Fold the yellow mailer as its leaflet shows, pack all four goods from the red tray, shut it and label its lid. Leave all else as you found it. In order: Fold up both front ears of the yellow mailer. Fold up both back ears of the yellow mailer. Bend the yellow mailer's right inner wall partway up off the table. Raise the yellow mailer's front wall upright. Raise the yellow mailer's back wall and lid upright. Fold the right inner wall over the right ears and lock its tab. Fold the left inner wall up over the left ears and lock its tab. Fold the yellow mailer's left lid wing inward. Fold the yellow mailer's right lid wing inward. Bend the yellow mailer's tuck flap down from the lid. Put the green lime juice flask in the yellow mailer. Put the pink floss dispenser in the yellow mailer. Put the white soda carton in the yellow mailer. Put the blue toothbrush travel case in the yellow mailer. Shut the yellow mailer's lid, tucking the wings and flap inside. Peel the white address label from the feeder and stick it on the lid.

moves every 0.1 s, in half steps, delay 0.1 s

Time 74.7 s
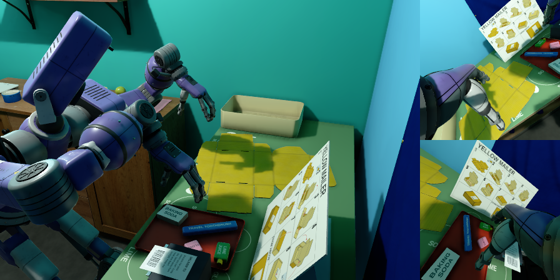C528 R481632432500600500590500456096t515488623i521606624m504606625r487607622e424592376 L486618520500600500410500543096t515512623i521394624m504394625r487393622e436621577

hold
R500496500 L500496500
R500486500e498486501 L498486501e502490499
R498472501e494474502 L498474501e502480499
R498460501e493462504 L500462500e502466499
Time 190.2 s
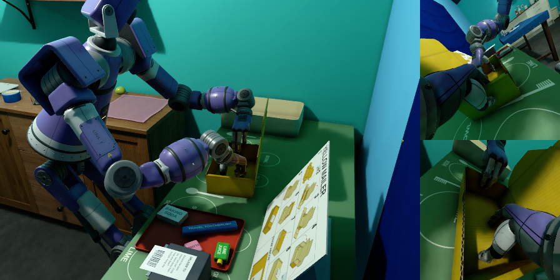C528 R519670496501600500569499572071t515503624i523588625m506590625r490541565e442628436 L526662537495595468519532593006t515462622i523441624m505441625r490457556e468630595

L500514497516498500500t501489496i499507497m500510495
L500518497t501490497m500509496
L500526500t501491497i499505498m500508496
L500532500498500504500
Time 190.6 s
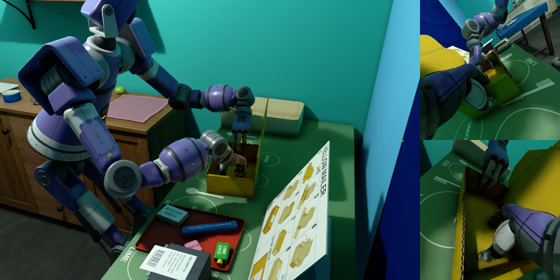C528 R519670496501600500569499572071t515503624i523588625m506590625r490541565e442628436 L526662537497596474519526595007t515464622i524442624m506441625r490457555e468630595

L498538501t502490496i499504499m500506497
L497544500504500505500
L496544498514500504500
L497544497521500506500t501491497
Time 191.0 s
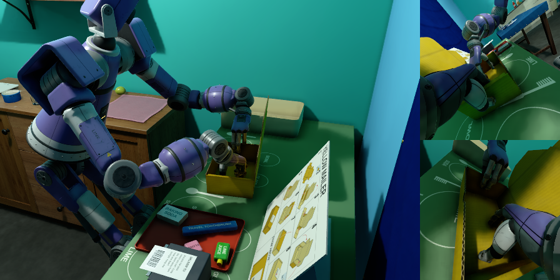C528 R519670496501600500570499572071t515504624i523589625m506590625r490541565e442628436 L526663537500597474519526595007t516463622i523441624m507441624r490457554e467630596

L496544498518500508500m499506497
hold
L497544500
hold
L497544500507500508500t501488496i499506498m499507497
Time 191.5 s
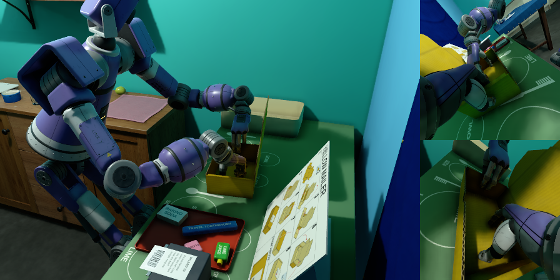C528 R519670496501600500570499572071t515504624i523589625m506591625r490541565e442628436 L526663536501598479519521596007t516464622i523442624m506441624r490457553e468629596

L497542500513500497500t502478491i498510496m499512494r500500503
L496542498517500485500t502477490i498511496
L496538498515500481500t502476490i498512496m499514494
L497536497513498478500
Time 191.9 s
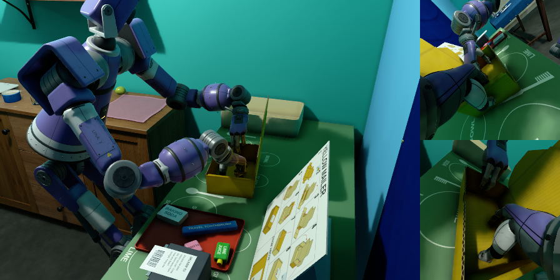C528 R519670496501600500570499572071t515504624i523589625m506591625r490541565e442628436 L526663537513598486521511597005t516462621i523442624m506442623r490457556e465630598

L499530498510496475500
L500524500506498476500i498512495
L503514500497502487500
L504506502487504498500
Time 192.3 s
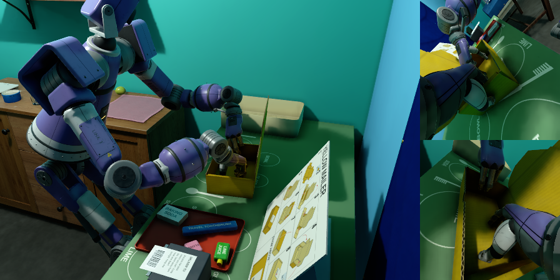C528 R519670496501600500570499572071t515503624i523588625m506590625r490541565e442628436 L526664537529595489522505598004t515462622i523443624m505443624r490457556e459632601

L505504503481506503500
L507504505478506506500
L507502505478506509500
L507502505479506513500
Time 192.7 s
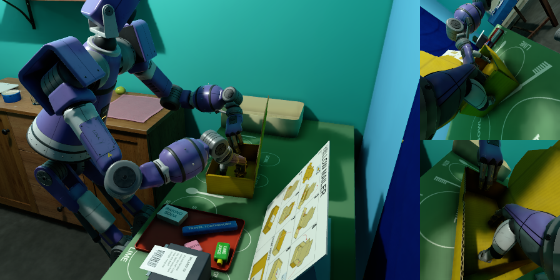C528 R519670496501600500569499572071t515503624i523588625m506590625r490541565e442628436 L526664537524593474525520595003t515460622i523442624m505442625r490457556e458632601

L507500502485504519500
L507498502489504523500t503480491i498513495m500515492r500500499
L507496502494502527500
L506496500500500527500
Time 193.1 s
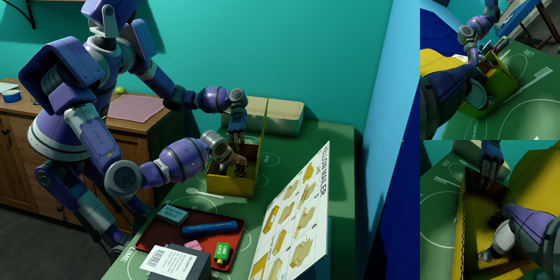C528 R519670496501600500569499572071t515503624i523588625m506590625r490541565e442628436 L526663537509593465524532592004t515461622i523442625m505442625r490457556e463631599

L504498502500500518500
Lt503478490
hold
hold
L503504500511498512500t503481492i499510496m500512493
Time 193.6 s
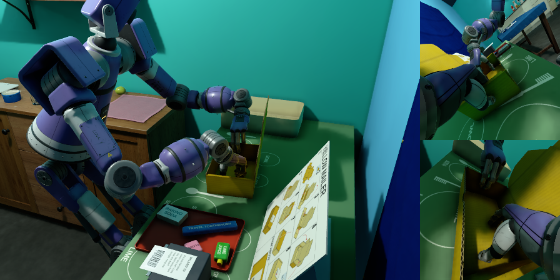C528 R519670496501600500569499572071t515503624i523588625m506590625r490541565e442628436 L526663537503594465523533592004t515462622i523443625m505443625r490457556e465630598

L503508497517498520500t503485494i499508497m500510494
L502516499515498517500t503487495i499507497m500509495
L500526500t502488495i499506497m500508495
L500534500t503488496i500505498
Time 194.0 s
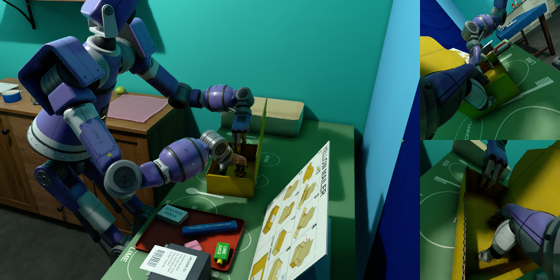C528 R519670496501600500569499572071t515503624i523588625m506590625r490541565e442628436 L526663537498596472520528594005t514463623i523443624m505443625r490457555e468629597

L498538501t502489496m501506496
L499538498514500507500t502490496i499504498m501506497
L497538497522498507500
L499538498518498508500t502491497m499506497
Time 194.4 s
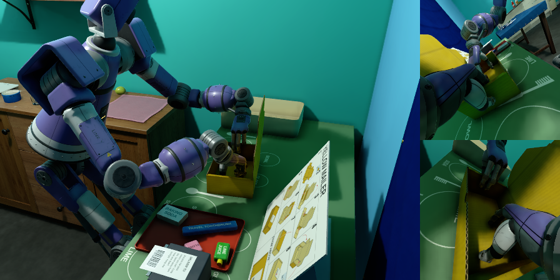C528 R519670496501600500570499572071t515504624i523589625m506591625r490541565e442628436 L526663537500597476520524595005t515463622i523443624m507442625r490457554e468629597

Lt502489497i500505499m499507497
hold
hold
L498538501501508513500t501491498i499504499m500506498
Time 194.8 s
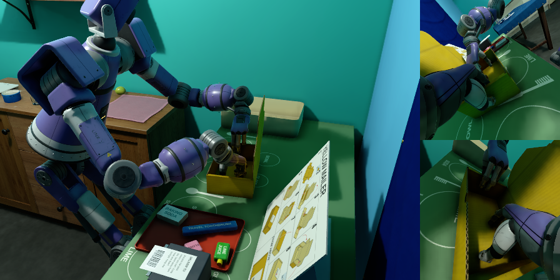C528 R519670496501600500570499572071t515504624i523589625m506591625r490541565e442628436 L526663537501598479520521596005t515463623i524443624m506443625r490457553e468628597

L498538501496516514500t501494498i499503499m500505498
L499540498498518513500t501496499i499502500m500504499
L499542498501514513500t501497499m500503498
L496542498505510512500t500498500i500502500m500502499r500500503
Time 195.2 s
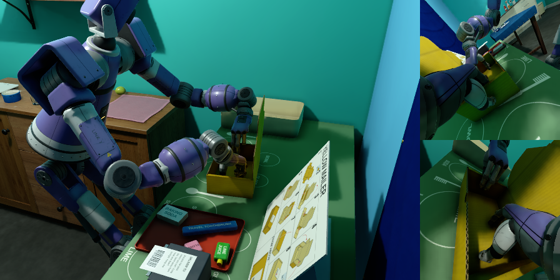C528 R519670496501600500570499572071t515504624i523589625m506591625r490541565e442628436 L526663537497596473530526592006t516463623i523442625m507443625r490457553e471627595

L496542498509504511500t500499500i500502499
Lt500499500r500500504
L496542498508500509500i500501499r500501505
Lt500499500
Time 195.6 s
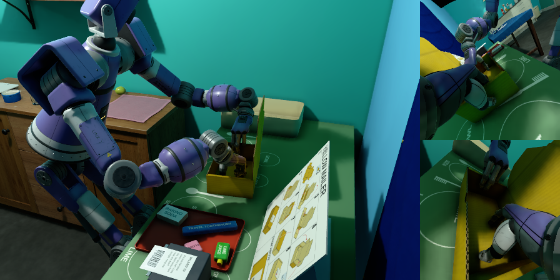C528 R519670496501600500570499572071t515504624i523589625m506591625r490541565e442628436 L526663537497597475531525592007t516464623i523442625m507443625r490457554e472627595

Lm500501500r500501505
Lt500499500i500501500r500500502
L496536501t500499500r500500501
L497532500t500500499i500499500m500499500r500499500
L497526500t500501500i500498500m500498500r500501500
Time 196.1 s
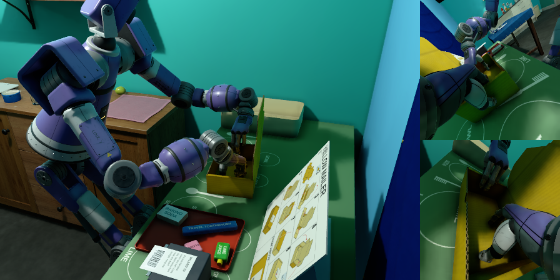C528 R519670496501600500570499572071t515504624i523589625m506591625r490541565e442628436 L526663536496597475531525592008t516466624i524442625m507443625r490457554e472627594

L497522500t500502500i500497500m500497500r500501501
L497518500t500502500i500497500m500497500
L498514501t500506500i500494500m500493500r500501502
L498508501t500508500i500493500m500491500r500501504
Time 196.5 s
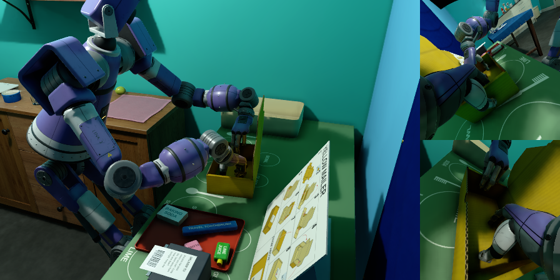C528 R519670496501600500570499572071t515503624i523588625m506590625r490541565e442628436 L526663536495597476530524592016t516469624i524437625m507438625r490458554e472627594

L499504498i500494500r500502510
L499500498
L502496499r500501508
L502494499r500500508
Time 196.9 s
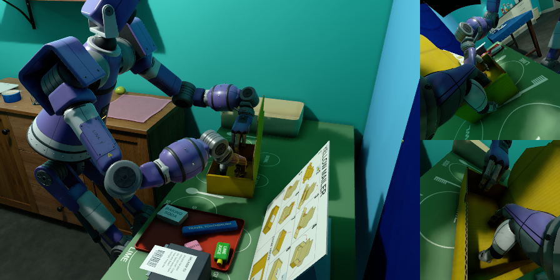C528 R519670496501600500569499572071t515503624i523588625m506590625r490541565e442628436 L526662537493597477530524592029t515475624i524431625m507431625r490460564e472627594

L502488499501498502500r500499505
L502470499506488500500r500499500
L502450499510476499500r500500497
L504440502510470499500
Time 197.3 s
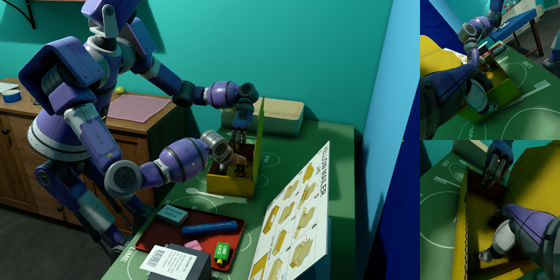C528 R519670496501600500569499572071t515503624i523588625m506590625r490541565e442628436 L526655536495598481521520596029t515475624i524431625m507431625r490459567e472626597

L508446509505468503500
L513464521497468508500
L519482531489468512500
L523492538483470515500
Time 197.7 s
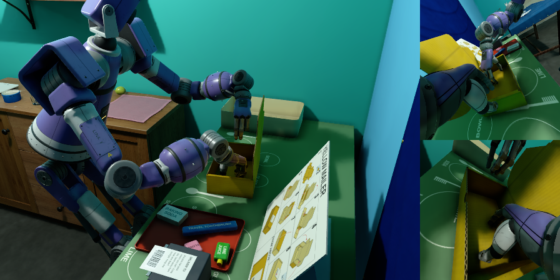C528 R519670496501600500569499572071t515503624i523588625m506590625r490541565e442628436 L528646541495598479497521598029t515475624i524431625m507431625r490460566e469625602

L524498540481472514500
L524498540481472514500
L525500537481472514500
L526502536481472514500
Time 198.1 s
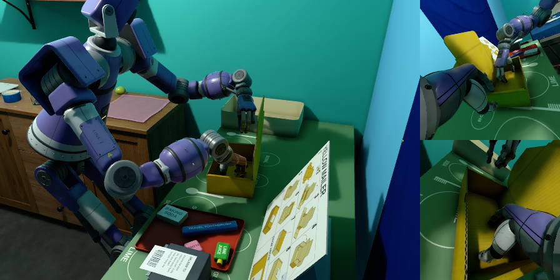C528 R519670496501600500569499572071t515503624i523588625m506590625r490541565e442628436 L533645549491592463473533590029t515475624i524431625m507431625r490460566e465626605

L529502533481472514500
L534502529479474516500
L540504524479476516500
L550506515481478514500
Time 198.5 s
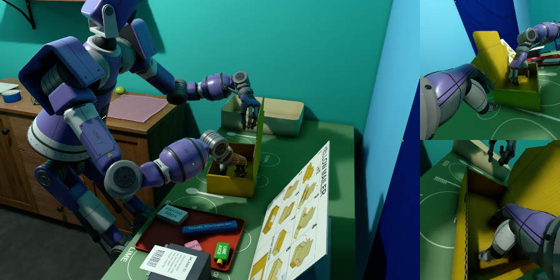C528 R519670496501600500569499572071t515503624i523588625m506590625r490541565e442628436 L539645555489584447452542577029t515475624i524431625m507431625r490460566e464627604

L561504505483480515500
L573498489489486509500
L577494472
L547488456
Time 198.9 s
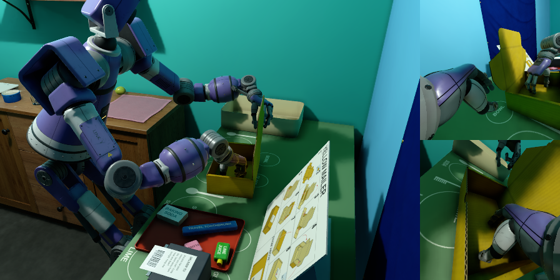C528 R519670496501600500569499572071t515503624i523588625m506590625r490541565e442628436 L554644552489578439442545568029t515475624i524431625m507431625r490460566e475623597

L512486453
L496492469
hold
hold
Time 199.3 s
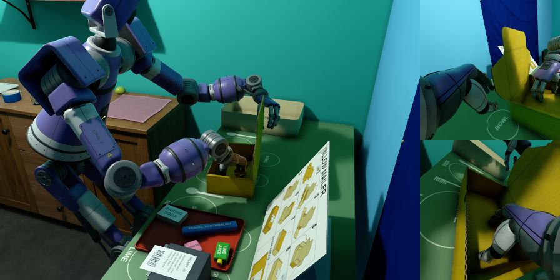C528 R519670496501600500569499572071t515503624i523588625m506590625r490541565e442628436 L555642546490579439442545568029t515475624i524431625m507431625r490460566e476623594

hold
L477500504
L451500508
L434504507
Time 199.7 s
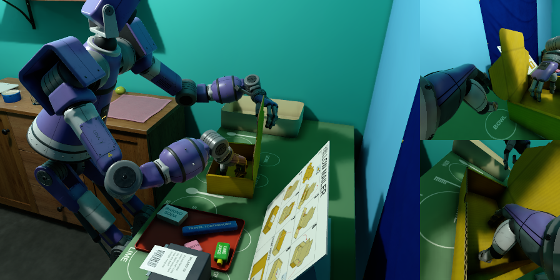C528 R519670496501600500569499572071t515503624i523588625m506590625r490541565e442628436 L550642547490579439442545568029t515475624i524431625m507431625r490460566e471626597

L434504497
L438504478
L446504460
L464500447t500500501i501499501
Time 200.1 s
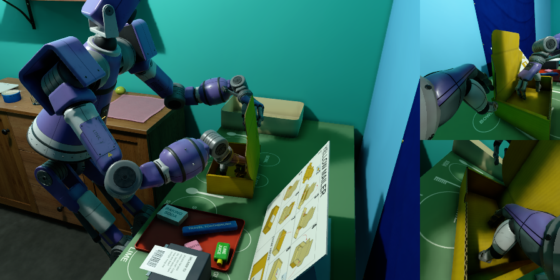C528 R519670496501600500569499572071t515503624i523588625m506590625r490541565e442628436 L536642543490579440442545568029t515475624i523432625m507431625r490460566e459632601

L482496446
L497498484
L505500527i501498501
L511502555i501497500
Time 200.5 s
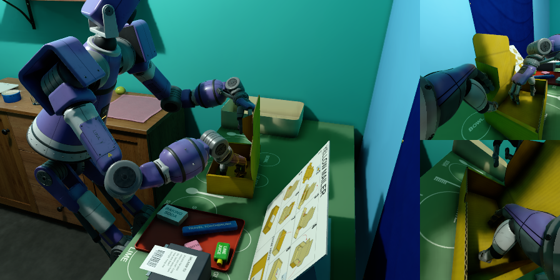C528 R519670496501600500569499572071t515503624i523588625m506590625r490541565e442628436 L534641540490579439442545568029t515475625i524432626m507431625r490460566e458633601

L512502559i501498500
L502502557
L490502549
L490502528i499501500
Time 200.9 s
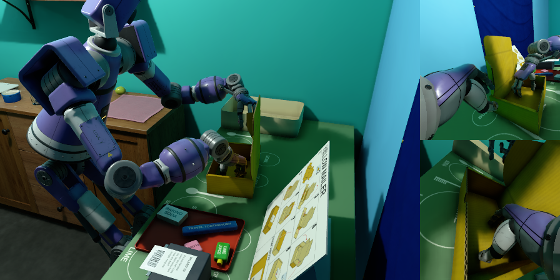C528 R519670496501600500569499572071t515503624i523588625m506590625r490541565e442628436 L534642552490579439442545568030t515475625i525430626m507431625r490460566e456631606

hold
hold
hold
hold
R495496497 L480500507511506498500t500502500i500498500m500498501
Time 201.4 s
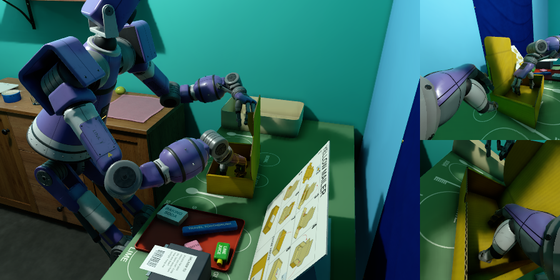C528 R519670496501600500569499572071t515503624i523588625m506590625r490541565e442628436 L533641553490579439442545568030t515476625i524431626m507431625r490460566e455630606

R495462497 L458500510523510493500t500508500i500493500m500492501
R499422498t500500501i500501500r500500501 L450498501529512491500t500513500i500488500m500487500
R498404494502500499500 L453500483530514489500t500516500i500484500m500484500
R494416468510502496500 L463504455532514491500t500513500i500487500m500487500
